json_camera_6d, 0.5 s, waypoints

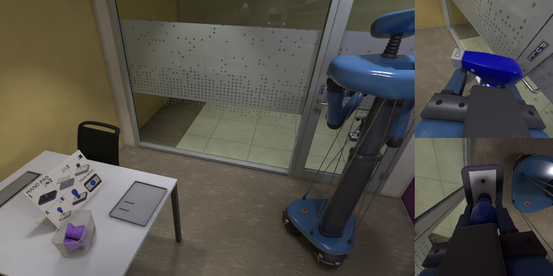R 1254 -52 1999, 2 66 75, -1 75 -66, 46. L 1006 -352 1978, -57 -7 82, 78 -35 52, 62. Base. Camera 1281, 0 -83 -56
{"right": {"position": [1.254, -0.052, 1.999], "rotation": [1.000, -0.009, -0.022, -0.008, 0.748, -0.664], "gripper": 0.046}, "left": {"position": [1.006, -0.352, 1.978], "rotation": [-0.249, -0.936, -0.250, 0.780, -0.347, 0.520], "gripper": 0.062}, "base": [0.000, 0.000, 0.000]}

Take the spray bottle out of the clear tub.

{"right": {"position": [1.255, -0.052, 1.999], "rotation": [1.000, -0.008, -0.022, -0.009, 0.749, -0.663], "gripper": 0.036}, "left": {"position": [1.007, -0.353, 1.977], "rotation": [-0.249, -0.936, -0.250, 0.780, -0.347, 0.520], "gripper": 0.060}, "base": [0.003, -0.024, -0.027]}
